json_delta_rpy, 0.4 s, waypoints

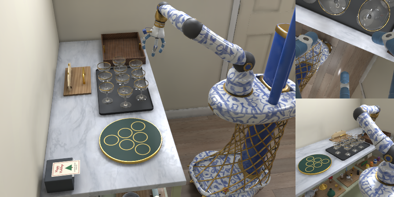R 441 -360 209, 25 8 -96, -21 -97 -14, 96, tips 0 -56 147, 49 28 146, -49 28 146. Camera 923 1262 1135, -22 -77 -60, -96 26 1

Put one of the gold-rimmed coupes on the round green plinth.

{"arm": {"position": {"x": 42.8, "y": -18.4, "z": -28.3}, "rotation": {"roll": 0.3, "pitch": -3.2, "yaw": -37.9}, "thumb": {"thumb_x": 0.0, "thumb_y": 0.0, "thumb_z": -0.4}, "index": {"index_x": 0.0, "index_y": 0.0, "index_z": -0.1}, "middle": {"middle_x": -0.1, "middle_y": 0.0, "middle_z": -0.1}}}
